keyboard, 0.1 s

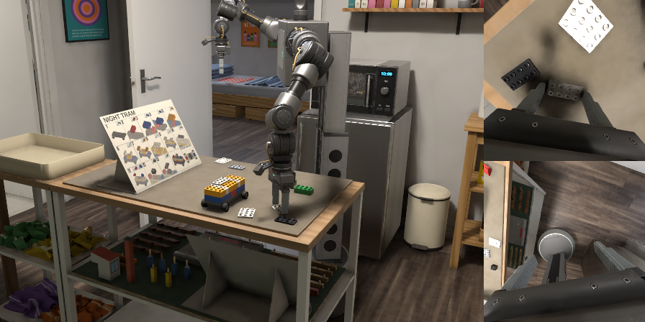R -100 286 2477, 0 100 0, -3 0 100, 110. L 126 607 1494, 0 100 0, -28 0 96, 72. Base. Camera 637, 0 29 96, 100 0 0

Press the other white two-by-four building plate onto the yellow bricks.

-
